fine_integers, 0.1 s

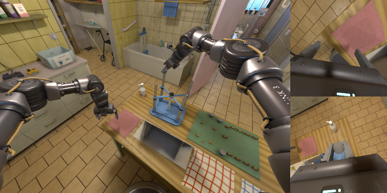R 789 -172 328, 38 35 -86, 68 -73 0, 30. L 562 228 107, 0 0 -100, 0 -100 0, 110. Base. Camera 132 -3 729, 71 -3 -70, -5 -100 0
78886,-17161,32793,-26555,-10399,-7371,3007,56247,22778,10734,31412,7,-19,11000,0,0,0

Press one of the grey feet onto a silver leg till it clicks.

78935,-17202,32768,-26551,-10387,-7374,2750,56252,22738,10742,31414,5,-17,11000,-4,0,-1
